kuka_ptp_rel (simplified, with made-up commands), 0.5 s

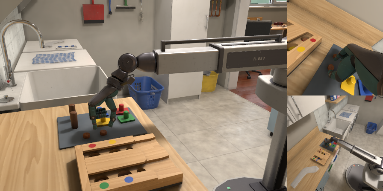R joints 3 88 205 22 -54 -12, 837 41 924, -3 26 -97, 99 11 0, 19, tips 15 21 122, 15 74 123, 7 37 87, -9 31 78, -18 32 70. Torso joints 632. Base. Camera 874 807 1339, -21 -90 -38, -97 23 0

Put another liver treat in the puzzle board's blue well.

PTP_REL {A1 -0.09, A2 -1.80, A3 0.7, A4 0.44, A5 1.70, A6 -0.74}
GRIP(19.8)
